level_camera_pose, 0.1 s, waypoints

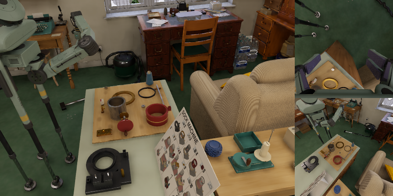R -518 692 1625, 0 100 1, 52 0 86, 120. Base. Camera 942, -3 59 81, 100 5 0
R370673656500600501552500586120 B500500500

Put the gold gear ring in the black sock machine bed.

R370673656500600501552499586120 B503468520
